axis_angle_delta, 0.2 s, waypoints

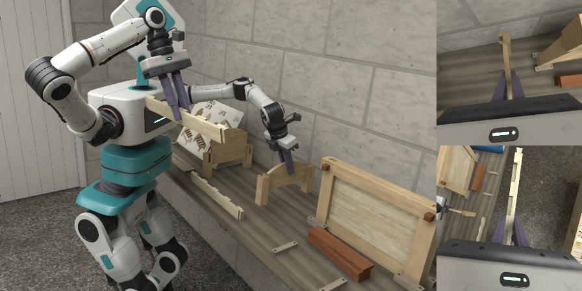R 359 -231 449, 37 -3 -93, -45 -88 -16, 20. L 594 180 166, 24 33 -91, 81 -58 0, 12. Base. Camera 826 -1082 731, -36 86 -36, 92 40 4

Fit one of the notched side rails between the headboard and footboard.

right position: 0.0 0.0 0.1; gripper: 0.0
left position: 0.3 -0.4 -0.7; rotation: 0.08 0.00 1.00 2.0; gripper: 0.0
base: 0.0 0.0 0.0
